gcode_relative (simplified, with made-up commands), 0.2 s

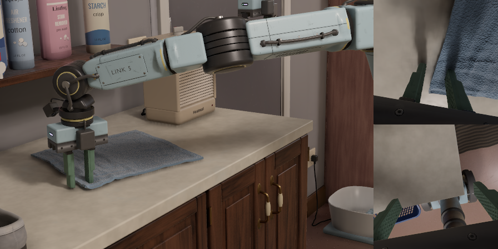R 421 22 1055, 0 0 -100, 0 -100 0, 110. L 478 639 856, 5 0 -100, -32 -95 -2, 30. Camera -421 1465 1294, 58 -77 -27, -80 -59 -4

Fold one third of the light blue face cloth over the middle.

T2 G91 G1 X-0.2 Y0.0 Z1.9
